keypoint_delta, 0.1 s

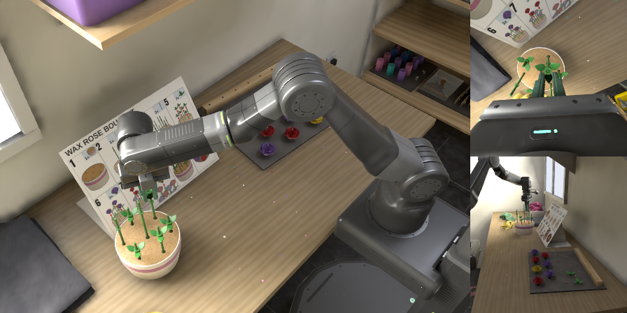R -215 950 695, 0 100 0, 95 0 30, 15. Base. Camera 1988, 0 76 65, 100 0 0

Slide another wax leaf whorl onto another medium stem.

R501518500504500501495500499 B500500500
